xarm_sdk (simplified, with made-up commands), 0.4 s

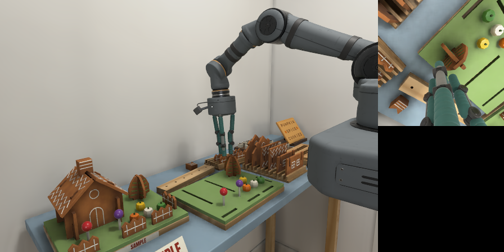R 563 -130 107, -9 1 -100, -100 1 9, 26. Base. Camera -9 572 381, 72 -66 -19, -68 -73 -4
arm.set_servo_cartesian([562.7, -130.0, 106.5, 174.7, 0.3, -90.8])
arm.set_gripper_position(172)
base.move(0.0, 0.0, 0.0)

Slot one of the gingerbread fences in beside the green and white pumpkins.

arm.set_servo_cartesian([612.1, -192.9, 97.3, 178.5, -0.2, -96.9])
arm.set_gripper_position(180)
